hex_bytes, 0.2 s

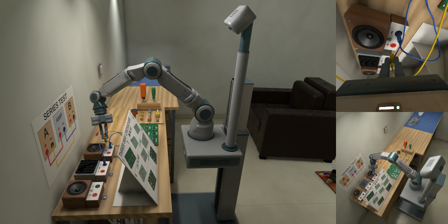R -340 649 1079, 21 83 -51, 92 1 39, 11. Base. Camera 779, 0 42 91, 100 -1 0

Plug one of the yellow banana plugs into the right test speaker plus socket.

7D482A9508067D1809FFF800800800
